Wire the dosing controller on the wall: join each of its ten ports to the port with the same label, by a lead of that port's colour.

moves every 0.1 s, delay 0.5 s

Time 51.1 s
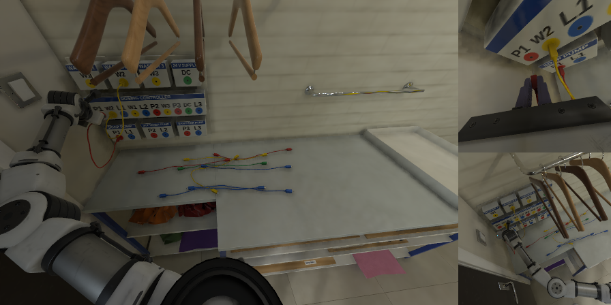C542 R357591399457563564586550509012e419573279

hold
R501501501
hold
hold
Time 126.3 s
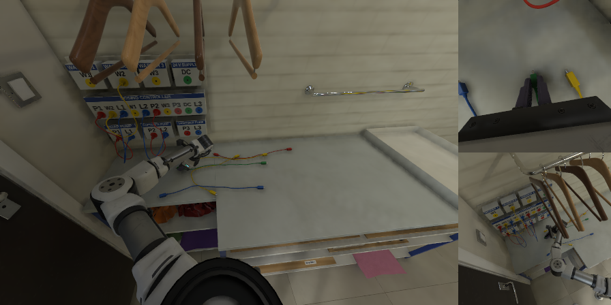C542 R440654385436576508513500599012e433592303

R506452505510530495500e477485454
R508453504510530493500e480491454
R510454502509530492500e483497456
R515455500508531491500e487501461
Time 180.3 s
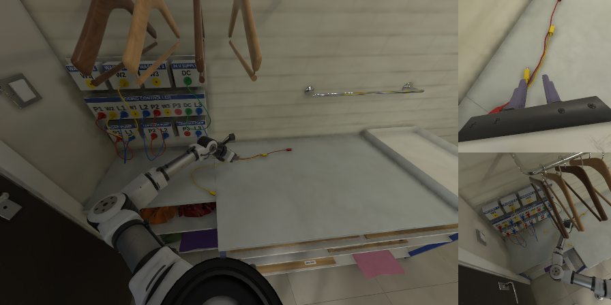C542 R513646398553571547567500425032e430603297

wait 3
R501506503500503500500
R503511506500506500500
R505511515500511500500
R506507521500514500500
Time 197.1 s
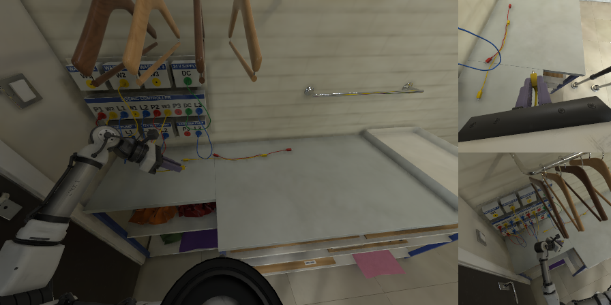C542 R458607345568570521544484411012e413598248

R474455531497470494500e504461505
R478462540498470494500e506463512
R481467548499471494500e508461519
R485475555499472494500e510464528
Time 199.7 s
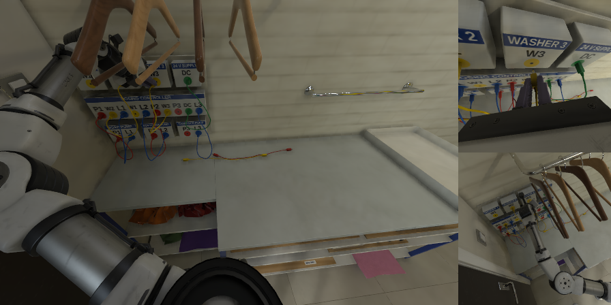C542 R429557409523564573590458509012e426552281

R499500509
R498500510
R498501511
R498501510
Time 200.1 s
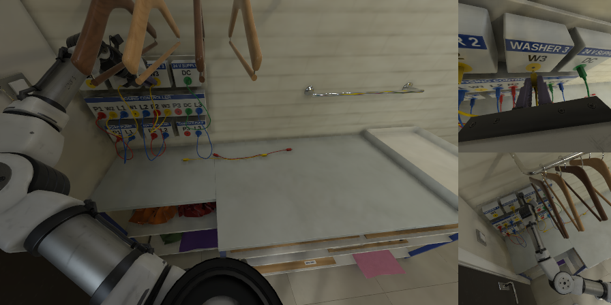C542 R428557412521561577590458509012e426553282

hold
R499501501
R499501497e496496490
R499500496
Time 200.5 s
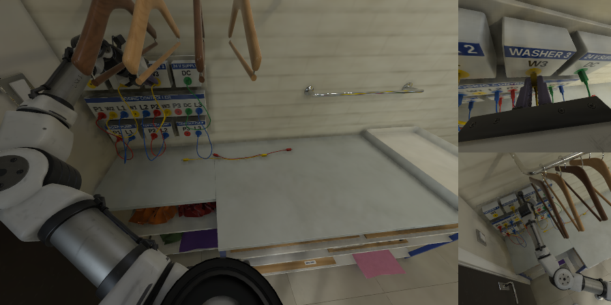C542 R428557415522561576590457509012e428554287

R499500496
hold
hold
R499500500
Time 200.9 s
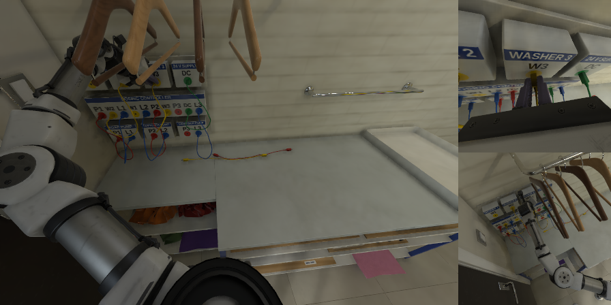C542 R428557416521561576590457509012e428554287

R498500503
R498500505
R498500506
hold
hold
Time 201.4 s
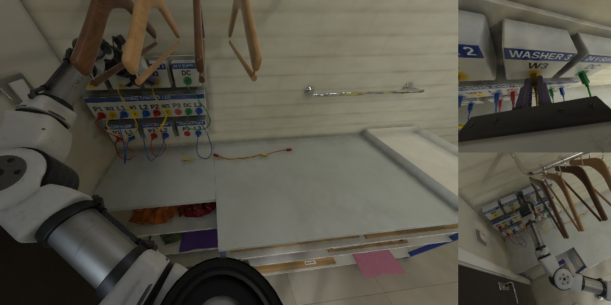C542 R428558415521560577590457509012e427553285

R498501503
R498501501
hold
R499500501
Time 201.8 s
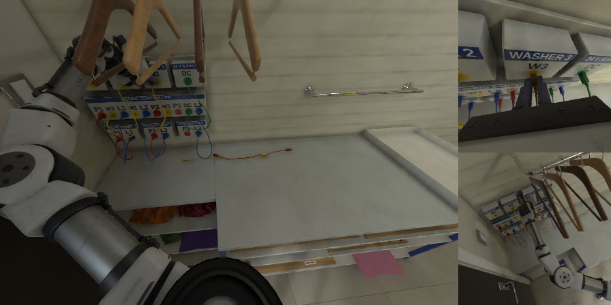C542 R428558416522561576590457509012e428553288

hold
hold
R500500500500500500500
hold
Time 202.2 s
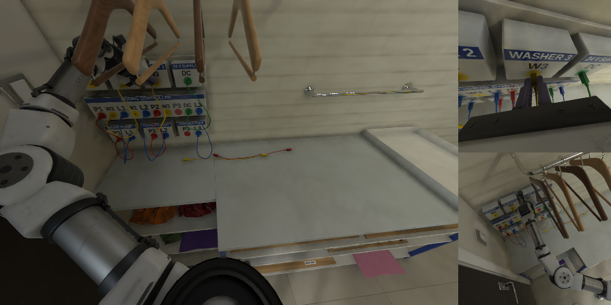C542 R428558415521561576590457509012e428553287

hold
hold
R500500500500500500520
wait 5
R499499499
R498496495
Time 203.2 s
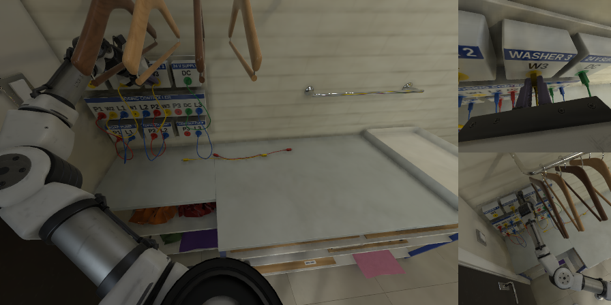C542 R428558415521561577590457509014e428553286

R497494487
R498493475
R500494462e486493459
R502497449
R504503440500500500500
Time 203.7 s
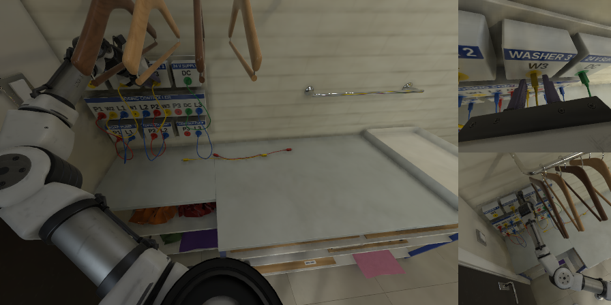C542 R428557415521561577590457509032e428553286

R506510437e485504434
R506520439500500501500e490506434
R505532445499498501500e495509438
R503543453498493502500
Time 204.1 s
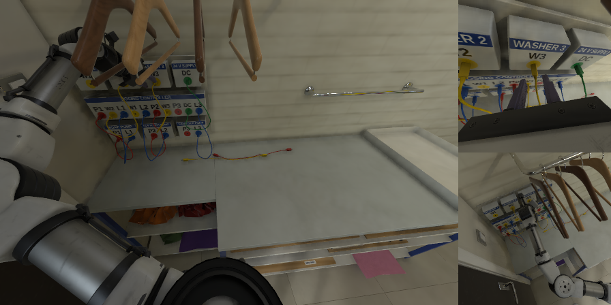C542 R427555405521560577590457509032e424552276

R501554462497487505500e505502451
R501559469497482507500e506500463
R502563474495479508500e501507479
R505563479494478508500e498506495
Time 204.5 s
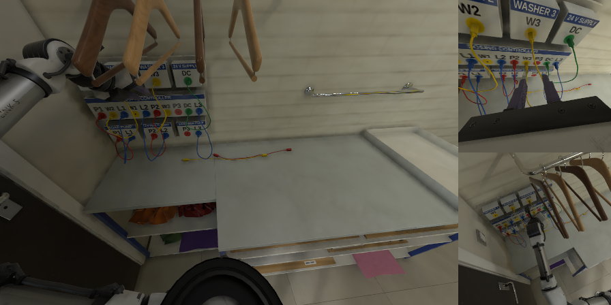C542 R429559380519560577590458510032e418552249

R509563483494477508500e496505514
R514562487493476508500e490514533
R520560492493476508500
R524558496492476507500
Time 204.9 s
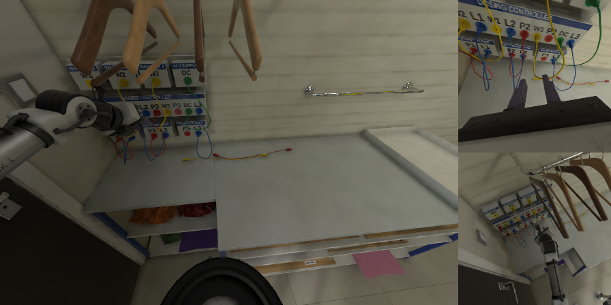C542 R430579364502563578590465527032e419554228

R526557498492476506500
R526557502491476506500e508519592
R525555512491478505500e519518594
R520547527493483503500e525519582
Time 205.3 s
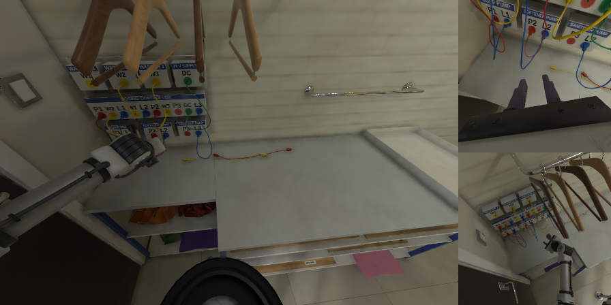C542 R434606356470568567579478557032e417558233

R512534544496490501500e526523565
R504520557498495501500e524520550
R499509563499498500500e524514541
R496504563e522519534
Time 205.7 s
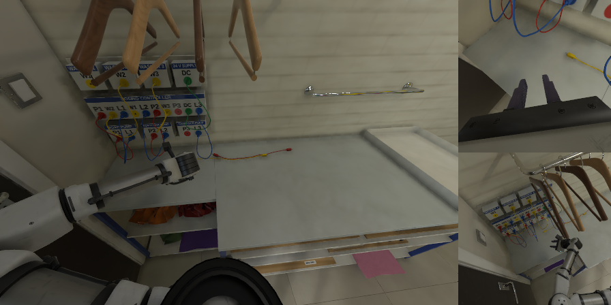C542 R444630355445570545557492582032e416565265

R494500558e520517528
R495500548e519512524
R496500533e514505516
R498499520
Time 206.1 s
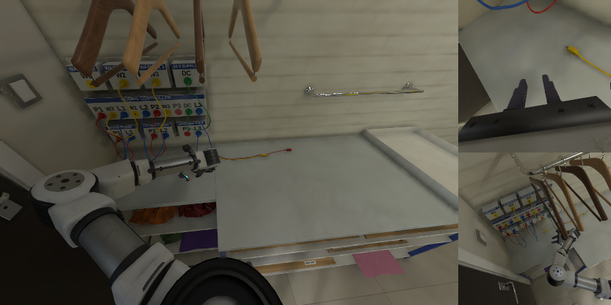C542 R449645371435570530542500591032e426574294

R498499509
hold
hold
hold
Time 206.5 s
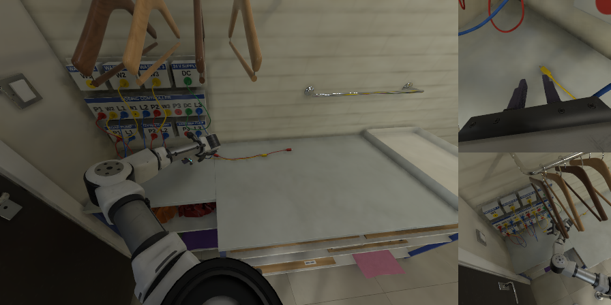C542 R448647395435571529541501591032e436580306

hold
R496504503500497500500
R492510505500495500500
R491517505500494500500
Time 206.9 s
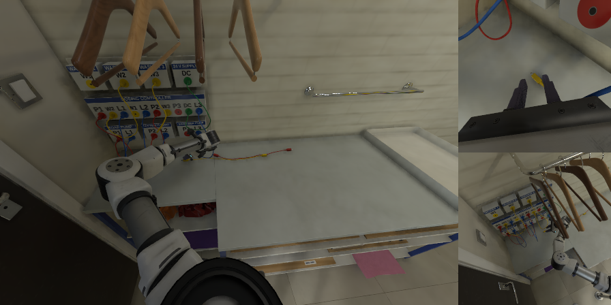C542 R447647400436571529542500591032e438581309

R493520504500495500500
R496517503
R499512501
R500505500
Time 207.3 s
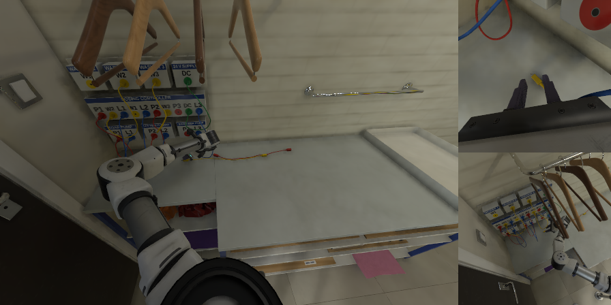C542 R446648401435571528539500592032e438581309

R500502500
hold
hold
R500500500499500500468
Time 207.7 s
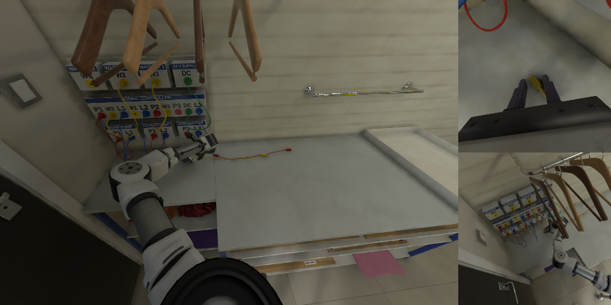C542 R444655402433571525534500594032e440587312

hold
hold
hold
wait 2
R500499499
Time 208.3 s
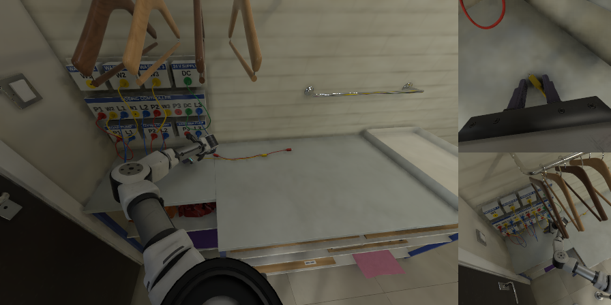C542 R444656402434571525534500594032e441587312

R501495496
R501489491e494490495
R502487476
R503488459
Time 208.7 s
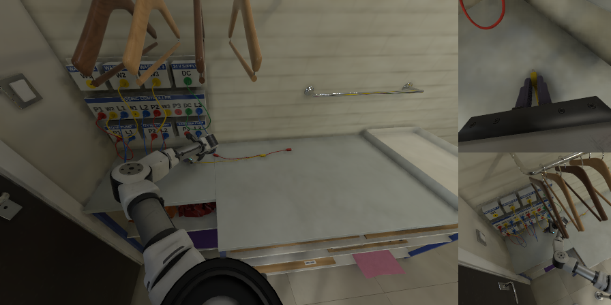C542 R444656402434571524535500594012e441587312

R505492444e473485468
R506493436e474485466
R504493432499501500500e472486459
R499489434500504500500e474484455
